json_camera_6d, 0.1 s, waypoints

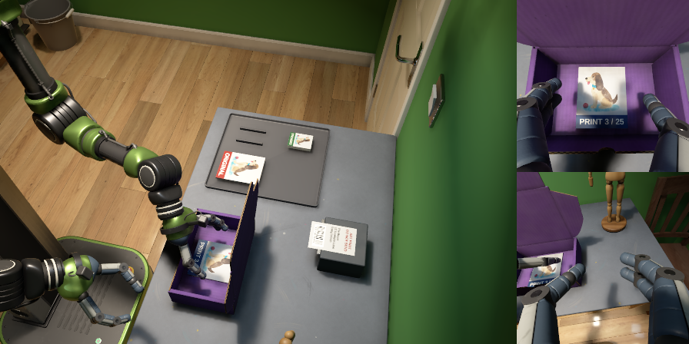R -263 266 906, 80 52 29, -29 77 -57, 48, tips 0 -33 145, 12 32 147, -12 32 147. L -116 189 1088, 56 59 59, -29 80 -52, 113, tips 0 66 145, 12 -64 147, -12 -65 146. Base. Camera 1062, 0 -60 -80
{"right": {"position": [-0.263, 0.266, 0.906], "rotation": [0.524, -0.375, -0.765, -0.290, 0.766, -0.574], "gripper": 0.048, "thumb": [0.000, -0.033, 0.145], "index": [0.012, 0.032, 0.147], "middle": [-0.012, 0.032, 0.147]}, "left": {"position": [-0.116, 0.189, 1.088], "rotation": [0.776, -0.120, -0.619, -0.294, 0.800, -0.523], "gripper": 0.113, "thumb": [0.000, 0.066, 0.145], "index": [0.012, -0.064, 0.147], "middle": [-0.012, -0.065, 0.146]}, "base": [0.000, 0.000, 0.000]}

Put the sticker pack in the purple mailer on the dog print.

{"right": {"position": [-0.264, 0.266, 0.906], "rotation": [0.524, -0.375, -0.765, -0.290, 0.766, -0.574], "gripper": 0.048, "thumb": [0.000, -0.034, 0.146], "index": [0.012, 0.032, 0.147], "middle": [-0.012, 0.032, 0.147]}, "left": {"position": [-0.129, 0.144, 1.083], "rotation": [0.776, -0.120, -0.620, -0.294, 0.800, -0.523], "gripper": 0.090, "thumb": [0.000, 0.053, 0.145], "index": [0.012, -0.053, 0.146], "middle": [-0.012, -0.052, 0.146]}, "base": [0.000, 0.000, 0.001]}
